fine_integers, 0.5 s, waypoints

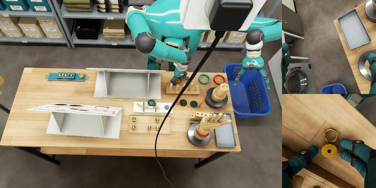R 270 40 897, 0 0 -100, -64 77 0, 36, tips 0 -27 145, 12 26 146, -12 26 147. L 453 346 1170, 63 17 -76, -34 -82 -46, 126, tips 0 75 145, 12 -74 147, -12 -74 147. Base. Camera 961 -209 2066, -45 1 -89, -1 100 1
27018,3973,89656,10617,-29557,-72,3627,0,-2710,14538,1152,2627,14631,-1151,2628,14652,45300,34599,117027,-25724,6925,-8498,12610,0,7514,14545,1151,-7408,14653,-1152,-7408,14653,0,0,0

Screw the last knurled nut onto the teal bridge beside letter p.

27017,3974,89656,10594,-29496,89,1708,0,-1661,14348,1151,1818,14532,-1152,1791,14560,45309,34601,117118,-25724,6927,-8500,12610,0,7516,14543,1152,-7410,14652,-1151,-7410,14652,-15,-17,0
